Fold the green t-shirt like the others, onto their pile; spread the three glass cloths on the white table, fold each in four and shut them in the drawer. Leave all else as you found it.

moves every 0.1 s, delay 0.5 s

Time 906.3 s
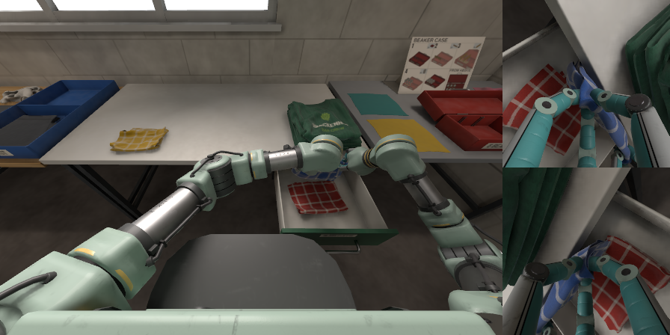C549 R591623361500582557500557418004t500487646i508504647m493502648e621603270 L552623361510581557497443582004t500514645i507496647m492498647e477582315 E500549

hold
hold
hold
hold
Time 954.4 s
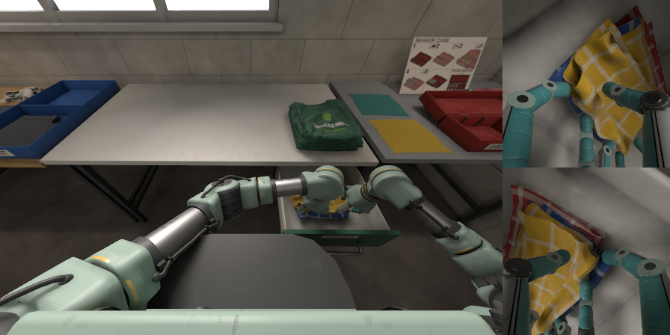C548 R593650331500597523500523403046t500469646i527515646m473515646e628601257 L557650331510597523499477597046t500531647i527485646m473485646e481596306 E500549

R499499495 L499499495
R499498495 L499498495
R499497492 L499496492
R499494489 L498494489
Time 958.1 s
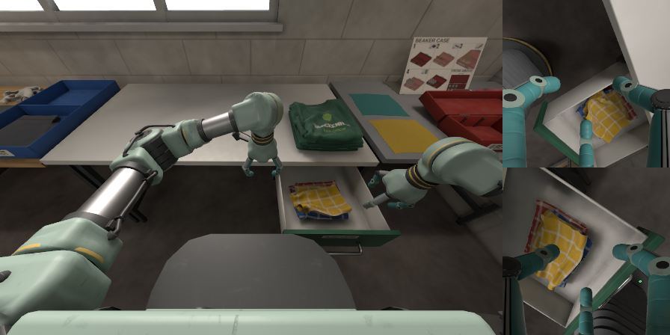C548 R601618321500597523500523403073t500455646i539522646m461522646e641573251 L507609346505599515500485599073t500545647i539478647m461478647e440570324 E500549

R502497497 L437499500497500501500
R501498496 L437499500
R501498497 L439499499498500501500
R501498497 L448499499498500501500
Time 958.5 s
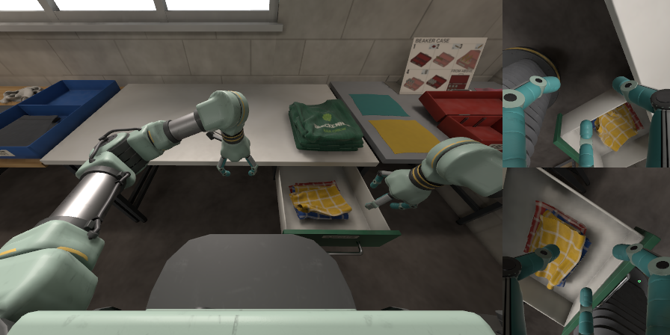C548 R602617320500597523500523403073t500455646i539522646m461522646e642571250 L487609346505599513500487599073t500545647i539478647m461478647e422571321 E500549

R501498497 L459498499
L474499499
hold
hold
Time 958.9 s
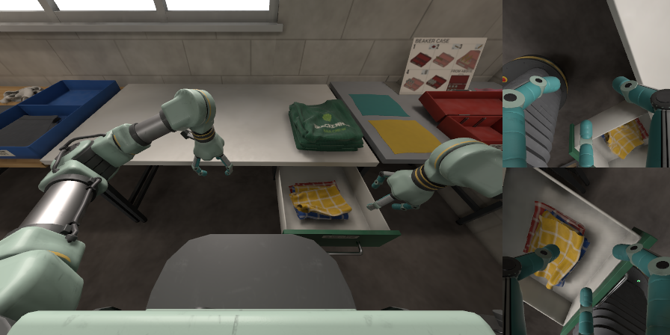C548 R603617319500597523500523403073t500455646i539522646m461522646e643569248 L467609347504599510500490599073t500545647i539478647m461478647e405572314 E500549

R500499499
hold
hold
hold
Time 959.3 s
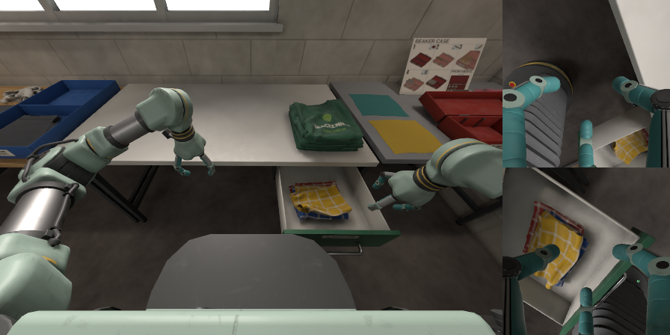C548 R604617319500597523500523403073t500455646i539522646m461522646e643568248 L454609347503600509500491600073t500545647i539478647m461478647e395571308 E500549

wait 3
R496499501t500508500i493496500m507496500
R491500503t500512500i490494500m510494500
R484501507t500512500i490494500m510494500
R480502511t500512500i490494500m510494500
R476503513t500512500i490494500m510494500
R475503514499500500500t500512500i490494500m510494500
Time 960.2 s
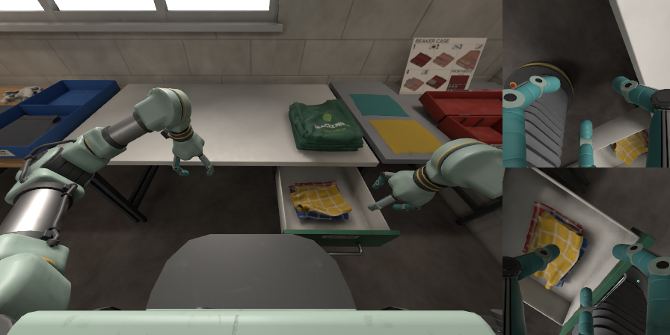C548 R604617319500597523500523403073t500455646i539522646m462522646e643568248 L454609347503600509500491600073t500545647i539478647m461478647e394571308 E500549

R474504513t500512500i489494500m510494500 L499499499
R475505513t500505500m508496500
R474506512t500506497i491495496m509495496e483522529
R475507512t500503500i497498500m503499500
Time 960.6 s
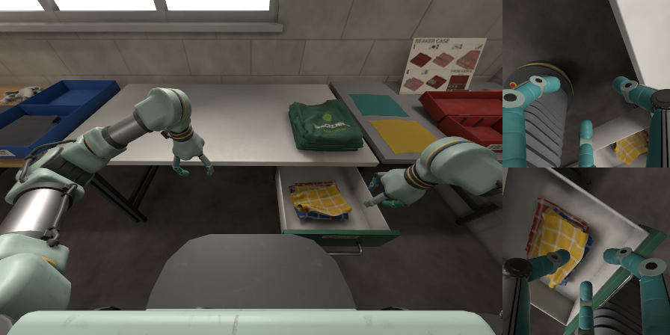C548 R598618322500597523500523403041t500473647i525514647m475514647e640575254 L454609347503600509500491600073t500545647i539478647m461478647e394571308 E500549

R474507512t500505498i494496497m506496497
R475508512t500512494i485491491m515491491
R475508512t500501500i498499500m501499500
R475509511t500506497i491495495m508495495
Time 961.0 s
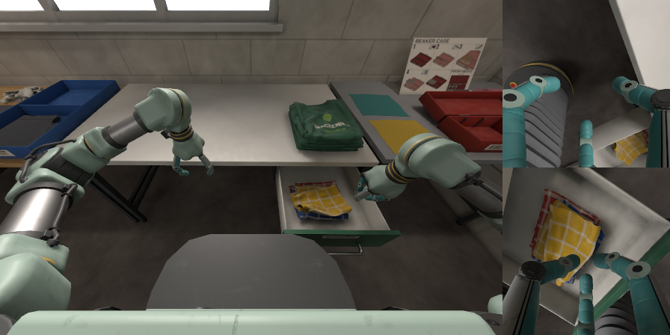C548 R591620326500598522500522402020t500483646i516509647m484509647e637580261 L454610347503600509500491600073t500545647i539478647m461478647e394571308 E500549

R475509511t500495504i505504505m495504505
R475509510500500500500t500502499i496498498m504498498
R475510510t500495503i505504504m494504504
R476511510t500497502m496502502
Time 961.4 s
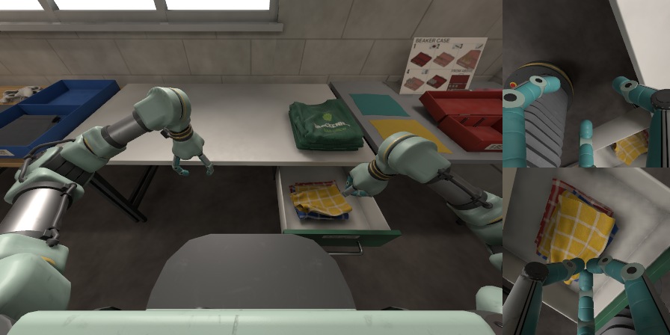C549 R582623331500598521500521402000t500491643i507503642m493503642e630586271 L454609346503600509500491600073t500545647i539478647m461478647e394571308 E500549

R476512510e478517517
R476513509e477518516
R476513508i501500500e476518515 L500499499
R477514508
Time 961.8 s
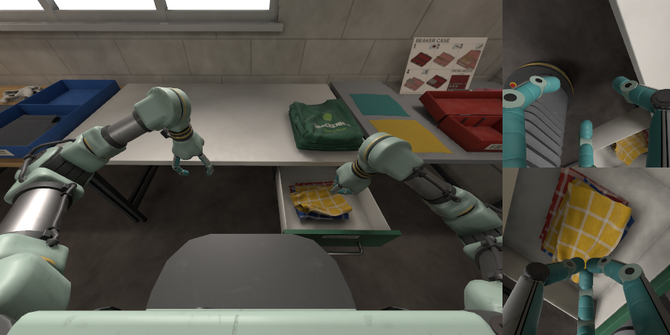C549 R575626334500598521500521402002t500490644i507504644m493504644e626589276 L454609346503600509500491600073t500545647i539478647m461478647e394571308 E500549

R477515508
R479517508
R481519506
R484521505
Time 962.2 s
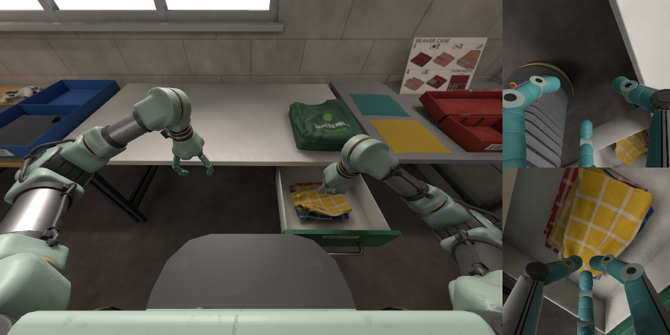C549 R568630337500598521500521402011t500486647i511507647m488506646e620594282 L454609346503600509500491600073t500545647i539478647m461478647e394571308 E500549

R487523503
R490525501
R493526500e484523492
R494526500
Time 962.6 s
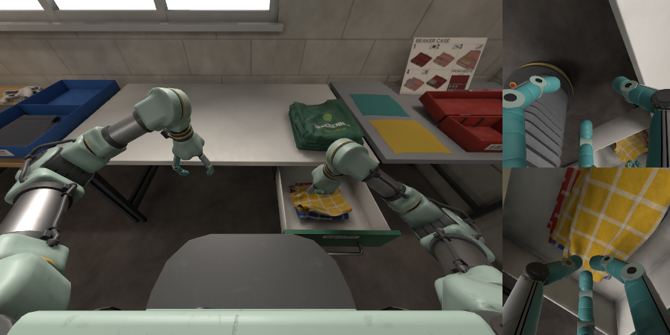C549 R560637341500598521500521402011t500486647i512507647m488506646e612601286 L454609346503600509500491600073t500545647i539478647m461478647e394571308 E500549

R496523500
R497518499
R499511499
hold
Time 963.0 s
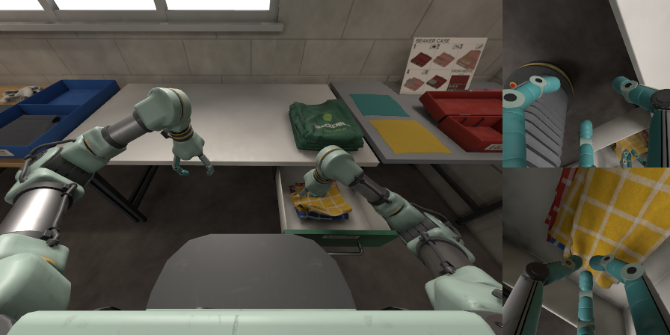C549 R556644342500598521500521402011t500486647i512507647m488506646e608605286 L454609346503600509500491600073t500545647i539478647m461478647e394571307 E500549

hold
hold
hold
hold
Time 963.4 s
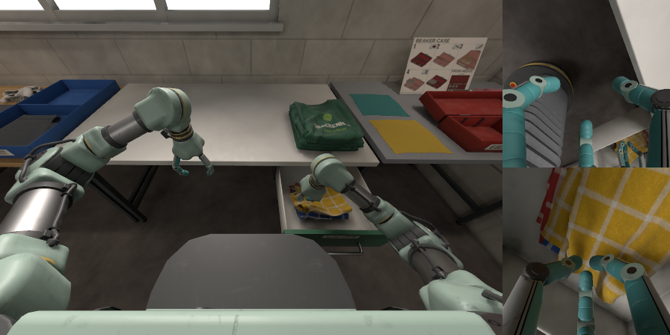C549 R555651342500598521500521402011t500486647i512507647m488506646e604612282 L454609346503600509500491600073t500545647i539478647m461478647e394571308 E500549

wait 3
R501498498
R501498496
R500499493
R500499490
R499499489
R500499489
R499499489
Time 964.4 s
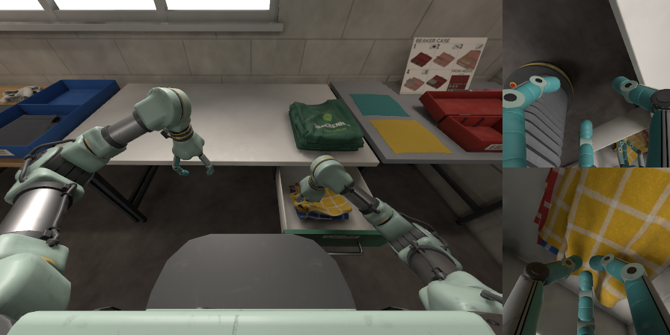C549 R555652342500598521500521402011t500486647i512507647m488506646e604612282 L454609346503600509500491600073t500545647i539478647m461478647e394571308 E500549

R499499489
R499499489
R500498489
R500498489
